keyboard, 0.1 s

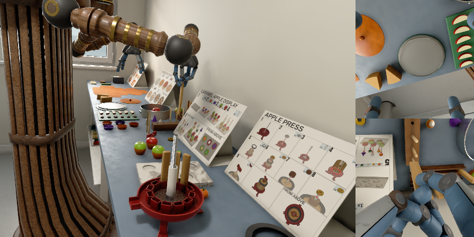R 49 202 1399, -5 99 13, 40 -10 91, 0, tips 0 34 121, 17 -2 181, -2 18 181, 18 0 148. L -320 193 1824, 0 100 0, 72 -1 -69, 195, tips 0 110 179, 110 0 179, 0 -110 179, -110 0 179. Base. Camera 479, 3 28 96, 100 -9 0

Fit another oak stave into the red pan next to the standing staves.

R> d1 r1 s24
